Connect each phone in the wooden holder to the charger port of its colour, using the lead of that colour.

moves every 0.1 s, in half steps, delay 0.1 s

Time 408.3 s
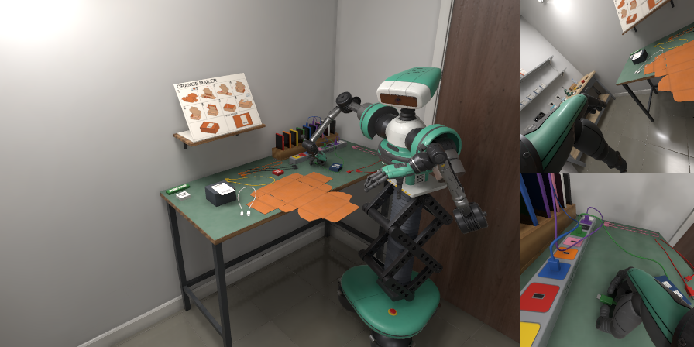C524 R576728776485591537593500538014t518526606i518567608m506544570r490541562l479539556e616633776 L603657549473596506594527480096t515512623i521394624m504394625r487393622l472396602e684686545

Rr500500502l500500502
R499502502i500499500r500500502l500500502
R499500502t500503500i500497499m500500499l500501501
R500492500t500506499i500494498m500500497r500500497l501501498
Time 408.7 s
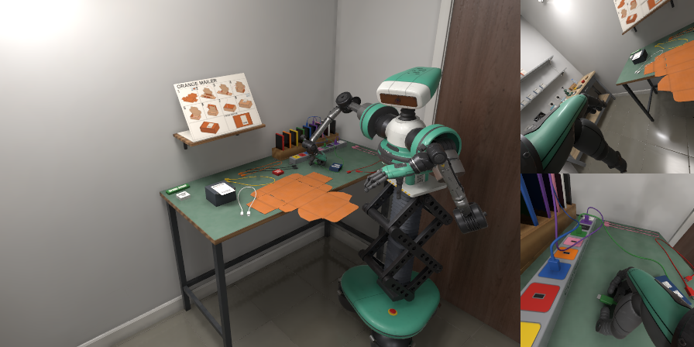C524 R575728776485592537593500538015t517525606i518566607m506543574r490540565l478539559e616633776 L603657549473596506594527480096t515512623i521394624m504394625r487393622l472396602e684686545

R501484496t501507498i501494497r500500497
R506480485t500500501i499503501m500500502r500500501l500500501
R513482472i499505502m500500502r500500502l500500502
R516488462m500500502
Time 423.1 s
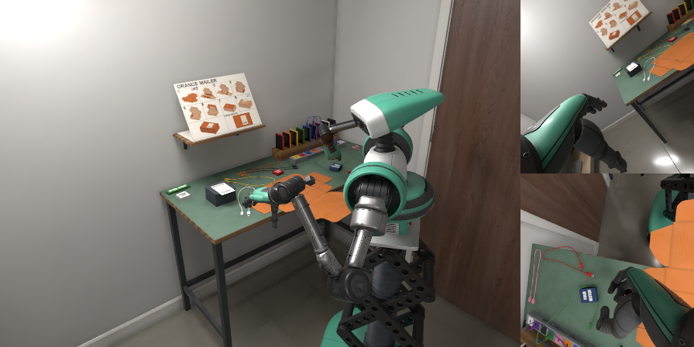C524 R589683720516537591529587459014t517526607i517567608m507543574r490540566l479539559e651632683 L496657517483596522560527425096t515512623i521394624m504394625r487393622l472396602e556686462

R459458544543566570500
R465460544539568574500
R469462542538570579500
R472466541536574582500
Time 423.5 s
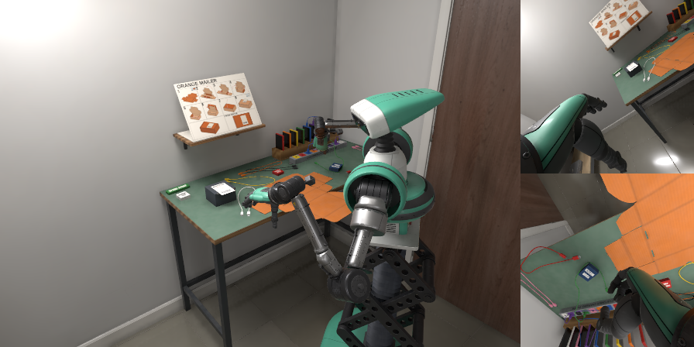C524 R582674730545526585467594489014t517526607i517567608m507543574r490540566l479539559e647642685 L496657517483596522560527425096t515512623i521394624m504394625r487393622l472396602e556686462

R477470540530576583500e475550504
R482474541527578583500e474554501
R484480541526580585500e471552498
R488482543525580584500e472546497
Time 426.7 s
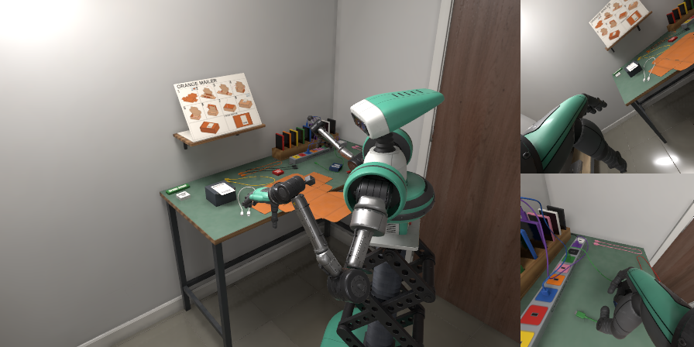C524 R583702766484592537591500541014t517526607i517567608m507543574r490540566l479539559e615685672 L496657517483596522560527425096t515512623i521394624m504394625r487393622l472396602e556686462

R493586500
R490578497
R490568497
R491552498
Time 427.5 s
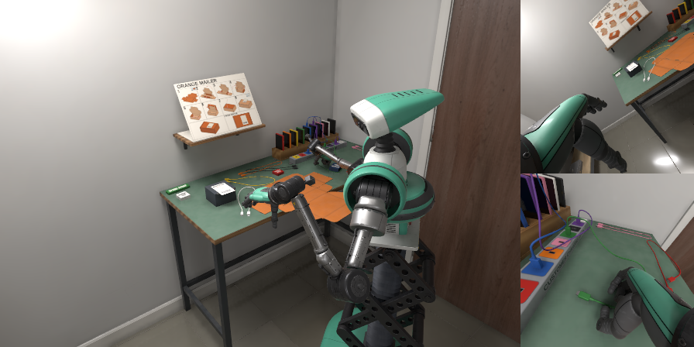C524 R580723766484591537591500541014t517526607i517567608m507543574r490540566l479539559e614690668 L496657517483596522560527425096t515512623i521394624m504394625r487393622l472396602e556686462

hold
R489496522
R479492544
R473496552500498500500
R476506545
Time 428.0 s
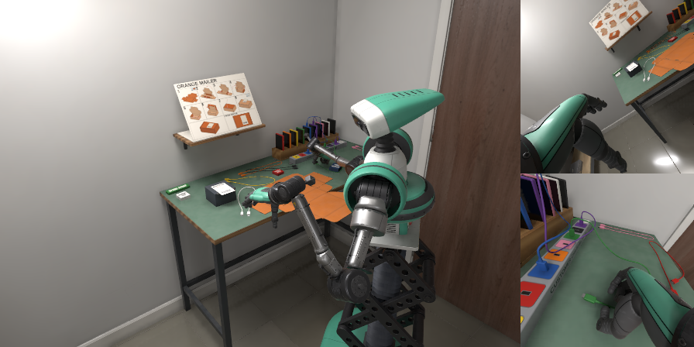C524 R577722772484591537591500541014t517526607i517567608m507543574r490540566l479539559e607682672 L496657517483596522560527425096t515512623i521394624m504394625r487393622l472396602e556686462

R487516528
R496524509500500500500
R500524500
R500516500
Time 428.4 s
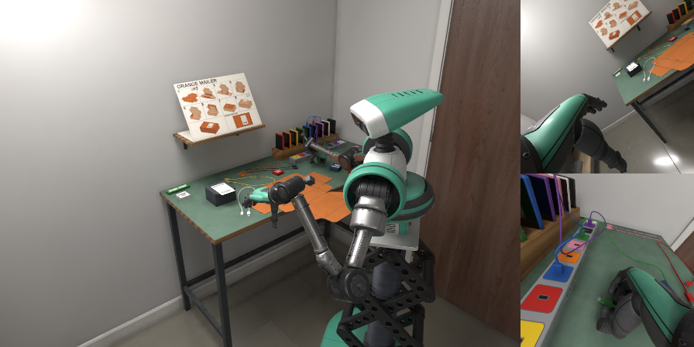C524 R575727776483592536591500542014t517526607i517567608m507543574r490540566l479539559e602677674 L496657517483596522560527425096t515512623i521394624m504394625r487393622l472396602e556686462

R500508500
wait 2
R500504500t500502500i500498500
R500506500t500501499i500498499
Rt501504499i501496499m500500498r500500498l500500498
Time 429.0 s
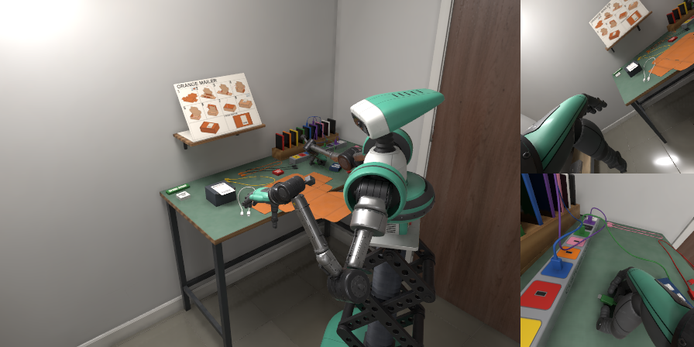C524 R575728776483591537591500542012t517527606i517566608m507543574r490540566l479539559e602677674 L496657517483596522560527425096t515512623i521394624m504394625r487393622l472396602e556686462

Rt500507498i501493497m500500497r500500497
Rt500507498m500500497l501500497
Rt500506499i501495499m500500497r500500497
R502502501i500497500m500500497r500500497l501501498
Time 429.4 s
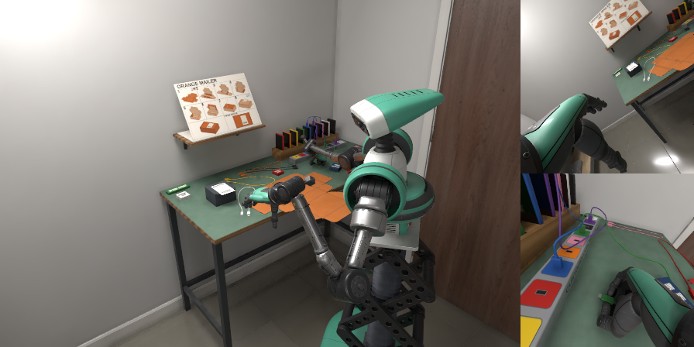C524 R575728776483592537591500542004t518533604i518560605m507543571r490540563l479540557e602677674 L496657517483596522560527425096t515512623i521394624m504394625r487393622l472396602e556686462

Rt500504500i500497500m500500497l500500498
Rt500504499i500496499m500500497r500500497l500500498
Rt500505499i501495499m500500497l500500498
R502500501t500506498i501494498m500500497r500501497l500501498
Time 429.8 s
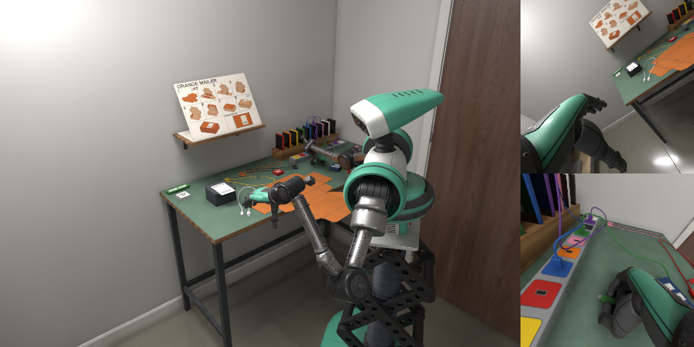C524 R575728776483591537591500542002t518534605i518559606m507543567r490540560l479540554e602677674 L496657517483596522560527425096t515512623i521394624m504394625r487393622l472396602e556686462

R504486498t500507497i501493497m500500497l500501498
R505470494t501509497i502492497r500501498l500501498
R511446486500498500500t501506498i501494498m500501498r500501498
R516430475500496500500t500503499i500496498l500501499
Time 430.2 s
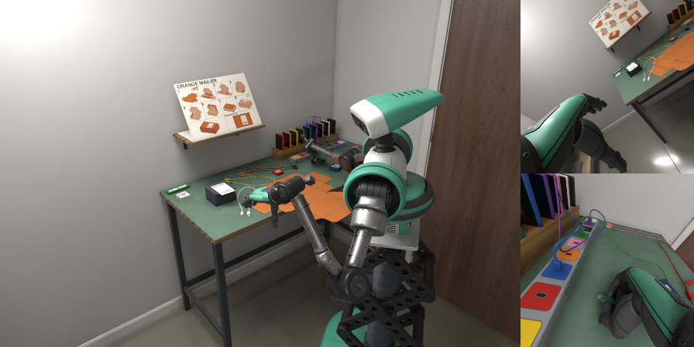C524 R575724775483592537591500542001t518535606i519559607m507543564r490541557l478541552e605680673 L496657517483596522560527425096t515512623i521394624m504394625r487393622l472396602e556686462

R524422465500488500500t500503499i500496498m500501499r500501499
R527420458500478500500t500505498i501495497r500502499
R532424454500468500500i501494497
R532430454498464499500t500507497i501493496
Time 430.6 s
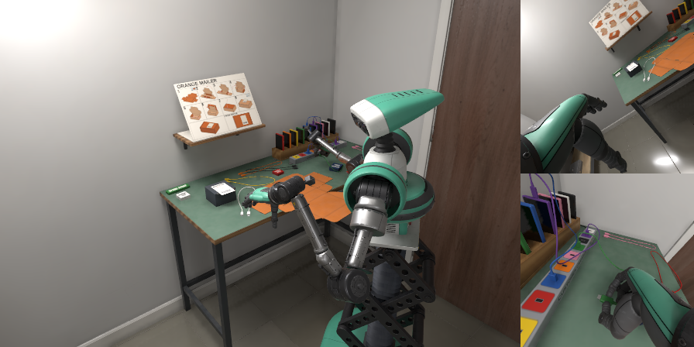C524 R580708768479591535586500552002t518535606i518559607m507545563r490543556l478542551e618689670 L496657517483596522560527425096t515512623i521394624m504394625r487393622l472396602e556686462

R530446460498458499500t501508496e571520486
R527464468500456500500t501509496i502492495e568518483
R525480474500454500500
R522488477500452500500t501508497i502492496
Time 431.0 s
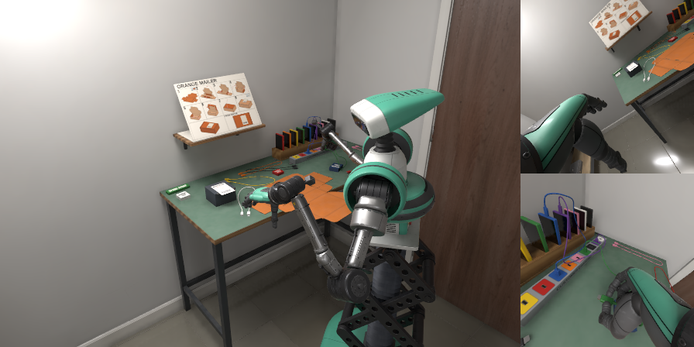C524 R586698759470591527566499575002t518535606i519559607m507545563r490543556l478542551e632693666 L496657517483596522560527425096t515512623i521394624m504394625r487393622l472396602e556686462

R523490480500452500500t501509496i501491495
R523492480500452500500t501508497i501492496
R521492478500452500500t500505498i500494497
R521494478500452500500t500504498i501495497
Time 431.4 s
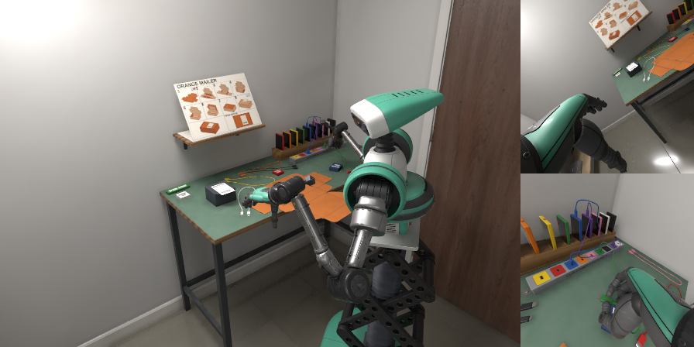C524 R590696754463592515536499593002t518535606i518559608m507545563r490543556l478542551e641695662 L496657517483596522560527425096t515512623i521394624m504394625r487393622l472396602e556686462

R520494480500452500500
R520492480500452500500r499500501
R520492480500452500500m500500501
R522492481500452500500
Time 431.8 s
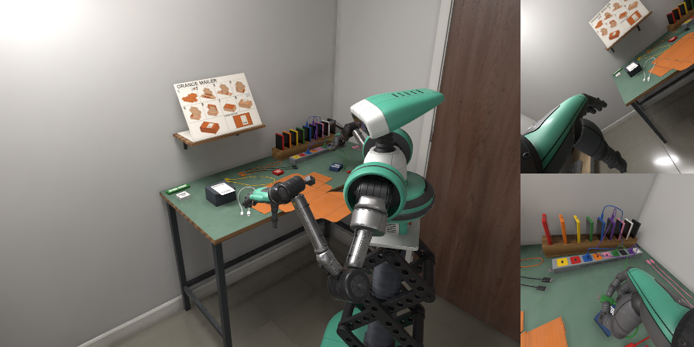C524 R594695749460592501502499600002t518535606i518559607m507545563r490543556l478542551e646695659 L496657517483596522560527425096t515512623i521394624m504394625r487393622l472396602e556686462

R520492480498452499500
R520492480498452499500
R518494479500454500500
R517494480500458500500
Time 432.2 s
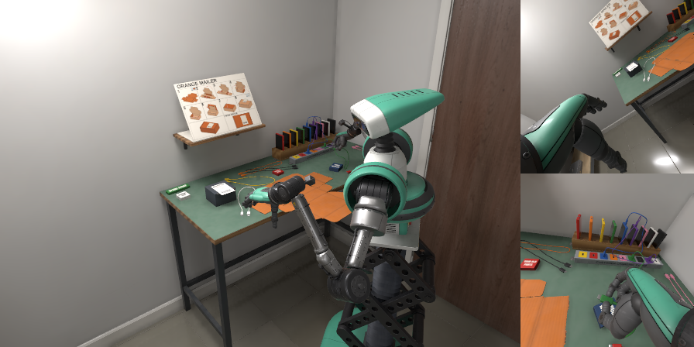C524 R598693745462592487468500595002t518535606i518559607m507545564r489543557l478542551e650693661 L496657517483596522560527425096t515512623i521394624m504394625r487393622l472396602e556686462

R514494485500468500500
R509496492499478502500
R504498495499488502500
hold
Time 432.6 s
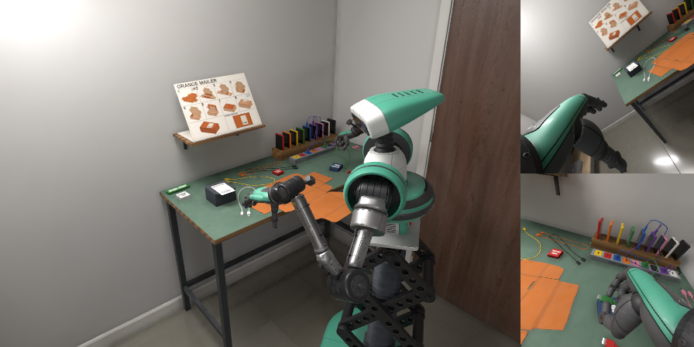C524 R601692742465591479448500586002t518535606i518559607m507545564r489543557l478542551e651691662 L496657517483596522560527425096t515512623i521394624m504394625r487393622l472396602e556686462

hold
hold
B497497500
B491492500
B484485499
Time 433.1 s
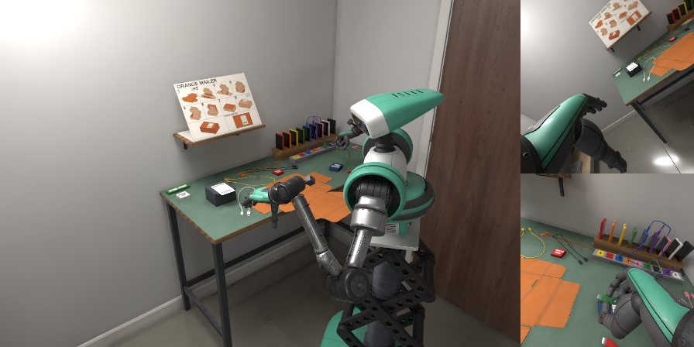C524 R601692742465592479448500585002t518535606i518559607m507545564r489543557l478542551e653691663 L496657517483596522560527425096t515512623i521394624m504394625r487393622l472396602e558686463

R508500503500500500500 B478479499
B473474499
B469471499
B466468498
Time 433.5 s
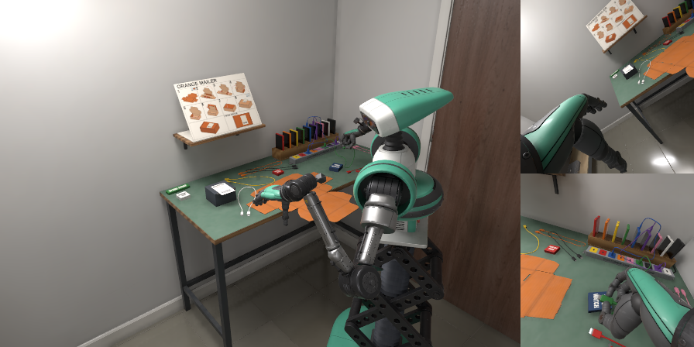C524 R615692747466592479448500585002t518535606i518559607m507545564r489543557l478542551e667691668 L509657523483596522560527425096t515512623i521394624m504394625r487393622l472396602e571686468

B465467498
B465467499
B466469499
B468471499
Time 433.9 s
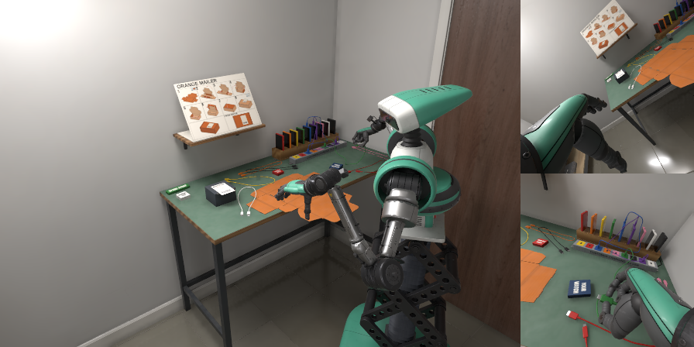C524 R635692754465592479448500586002t518535606i518559607m507545564r489543557l478542551e686691675 L528657530483596522559527424096t515512623i521394624m504394625r487393622l472396602e590686475

B472474498
B477478499
B483484499
B490490500
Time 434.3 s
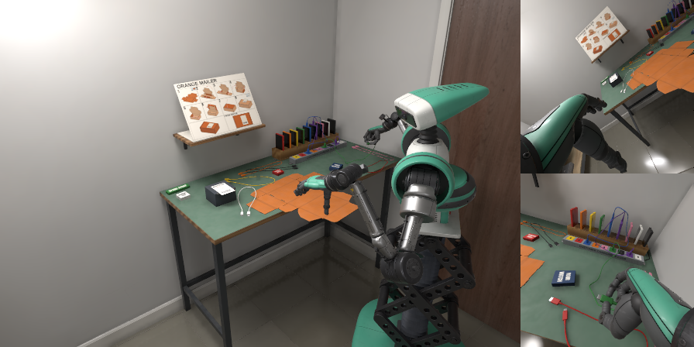C524 R651692759465591480449500586002t518535606i518559607m507545564r489543557l478542551e700691680 L543657536483596522559528424096t515512623i521394624m504394625r487393622l472396602e603686480

hold
hold
hold
hold
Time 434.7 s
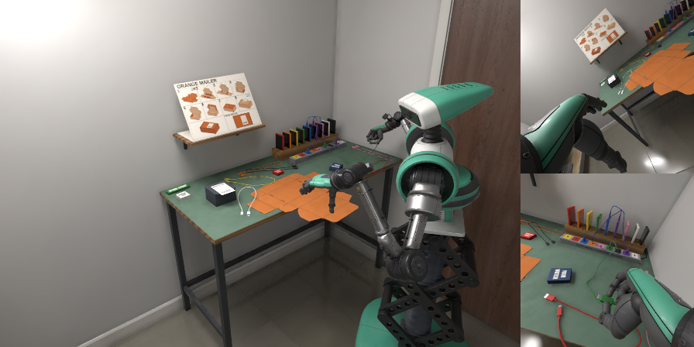C524 R652692760465592480449500586002t518535606i518559607m507545564r489543557l478542551e701691680 L544657537483596522559527424096t515512623i521394624m504394625r487393622l472396602e604686481

hold
hold
hold
hold
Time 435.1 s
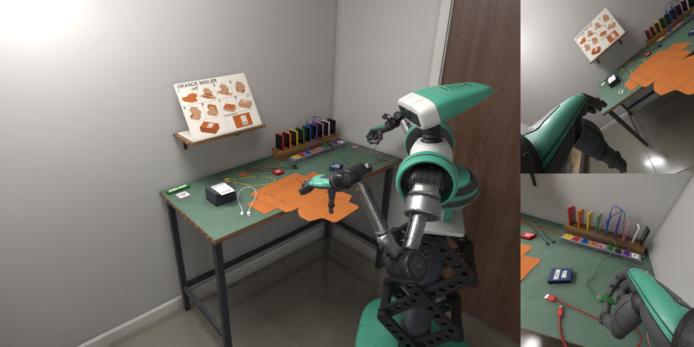C524 R652692760465592480449500586002t518535606i518559607m507545564r489543557l478542551e701691680 L544657537483596522559527424096t515512623i521394624m504394625r487393622l472396602e604686481

R500504500
R503534502
R504570505
R505598506
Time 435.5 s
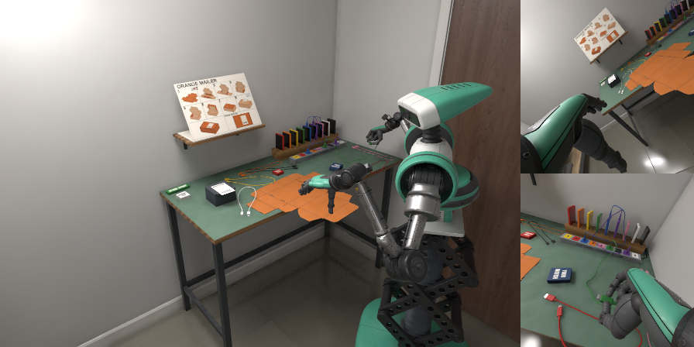C524 R652697760465592480449500586002t518535606i518559607m507545564r489543557l478542551e701693678 L544657537483596522559527424096t515512623i521394624m504394625r487393622l472396602e604686481

R504610505
R499602502
R494582498500500500500i501494496m500500499
R492554497t501506498i502493496r500500499
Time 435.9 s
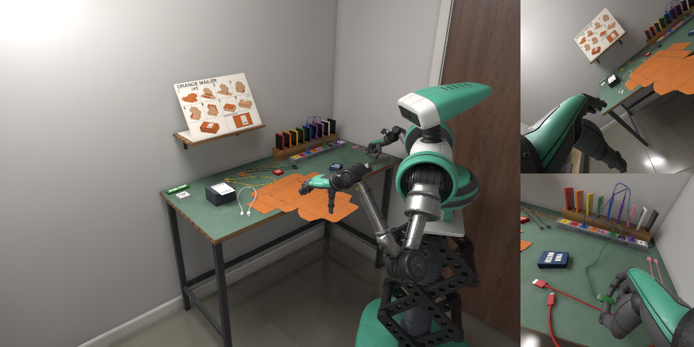C524 R653718761465591479449500586002t518535606i518559607m507545564r489543557l478542551e699698672 L544657537483596522559527424096t515512623i521394624m504394625r487393622l472396602e604686481

R492532497t500504499i501495497
hold
R498504499
Rt500505497i500497499m500500501
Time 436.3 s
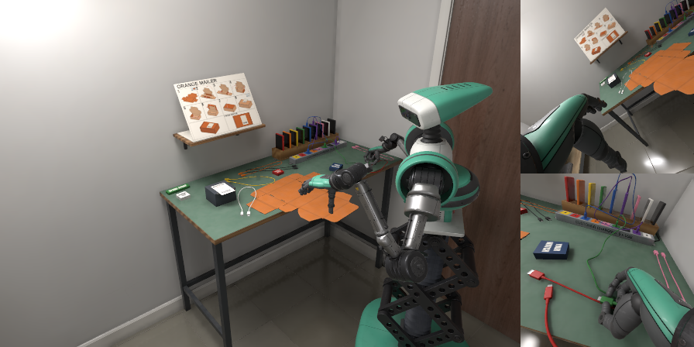C524 R651724761465591479449500586002t518534607i519558607m507545563r490543556l478542551e698699671 L544657537483596522559527424096t515512623i521394624m504394625r487393622l472396602e604686481

hold
R498498499
R492498494500504500500
R482500487500508500500
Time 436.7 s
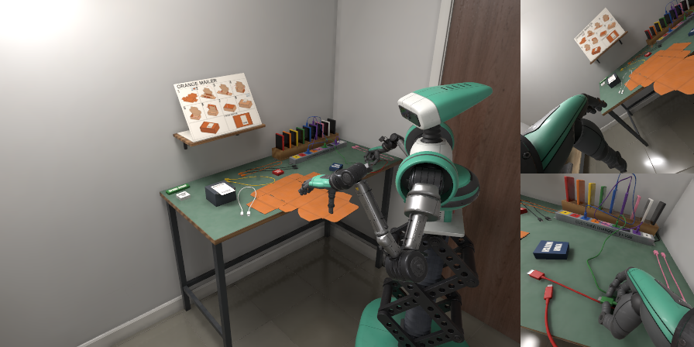C524 R651724760465591479449500586002t518534606i518558607m507545564r490543556l478542551e698700670 L544657537483596522559527424096t515512623i521394624m504394625r487393622l472396602e604686481

R473500480
R465498476
R467498478
R472500481
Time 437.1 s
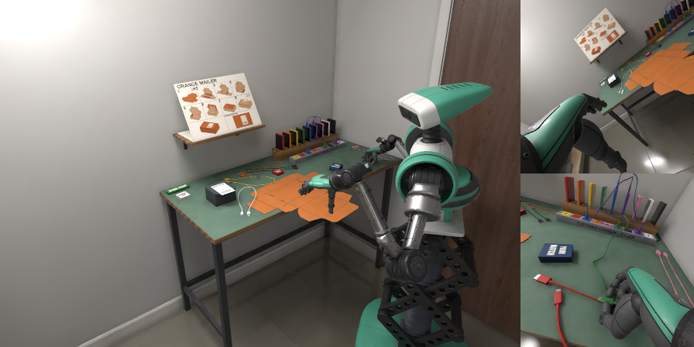C524 R645724756465592481452500588002t518534606i518558607m507545564r490543556l478542551e697702667 L544657537483596522559527424096t515512623i521394624m504394625r487393622l472396602e604686481

R484500488
hold
hold
hold
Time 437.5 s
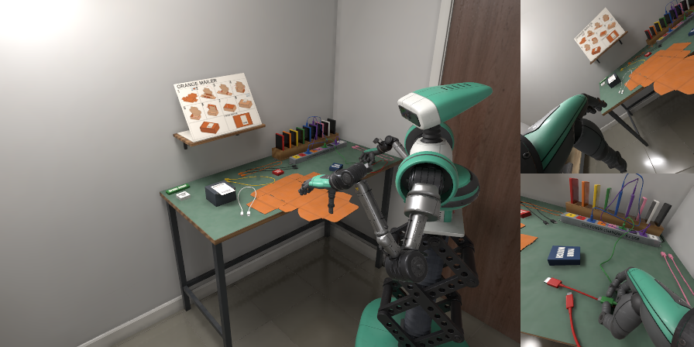C524 R642724754465592481452500588002t518534606i518559607m507545564r490543556l478542551e697703666 L544657537483596522559527424096t515512623i521394624m504394625r487393622l472396602e604686481

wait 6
R500504500t500503498r500500501l501499501
R500510500t500503499i500498499m500500502r500499502l501499502
R500512500r500499503
R500510500m500499503l501499502
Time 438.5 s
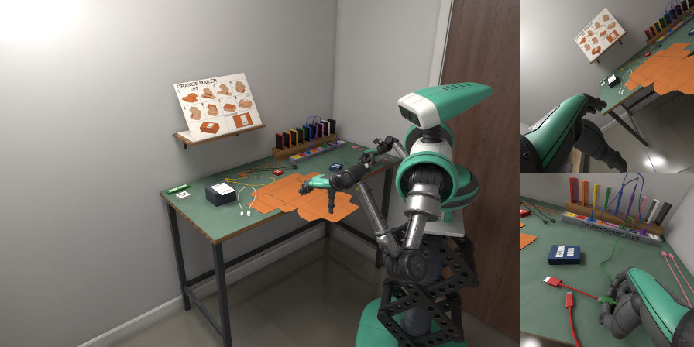C524 R642726754465591481452500588002t518534606i518558607m507545565r490542557l478541552e696703666 L544657537483596522559527424096t515512623i521394624m504394625r487393622l472396602e604686481

R500508500r500499502
R498508499
R500510500
R500512500t500502499m500500501r500500501l500500501
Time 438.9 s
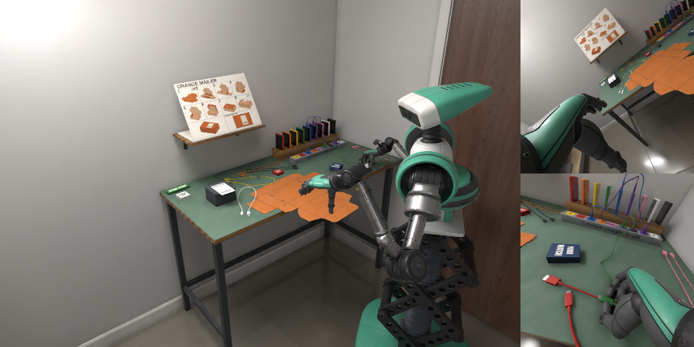C524 R642727754464591481452499588002t518535606i518559607m507544567r490541560l479540554e696703666 L544657537483596522559527424096t515512623i521394624m504394625r487393622l472396602e604686481

R501514498
R501514496m500500502l500500501
R502514494i500497500r500500501
R504514495l501500501
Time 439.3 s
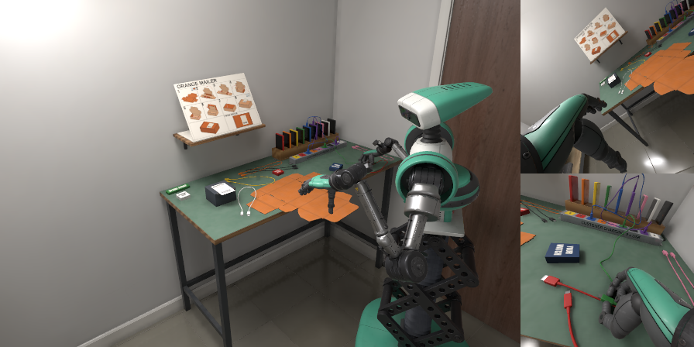C524 R642727755464591481452499588002t518535606i518560606m507543568r490541561l478540555e696703666 L544657537483596522559527424096t515512623i521394624m504394625r487393622l472396602e604686481

hold
Rt500501500
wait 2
R502506494m500500501r500499501l500500501
R502500494
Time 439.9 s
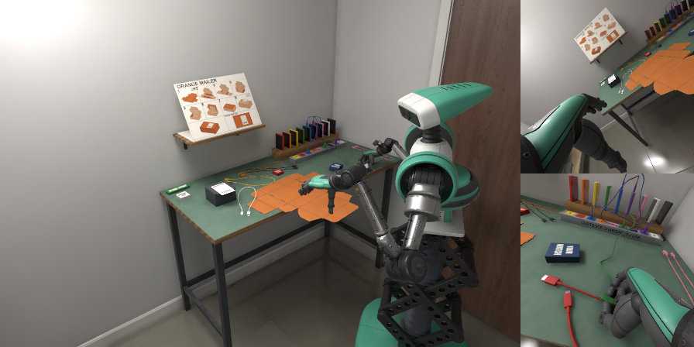C524 R642727755464591481452499588002t518535606i518560606m507544569r490541561l479540556e696703666 L544657537483596522559527424096t515512623i521394624m504394625r487393622l472396602e604686481

R504496495
R504494495
R504494495
R504498495
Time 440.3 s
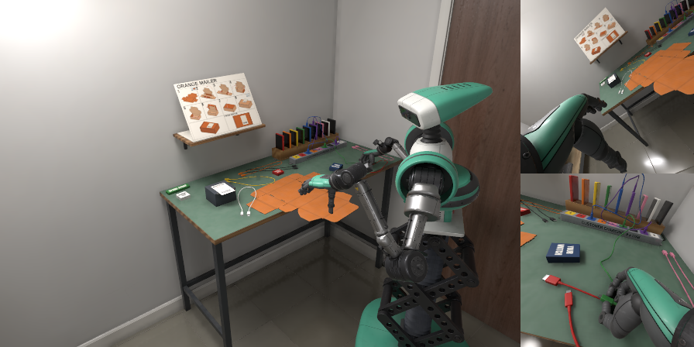C524 R643726754465592481452500588002t518535607i518560608m507543570r490540562l479540556e697703665 L544657537483596522559527424096t515512623i521394624m504394625r487393622l472396602e604686481

R502502497
R501508498
R500510500
R500510500
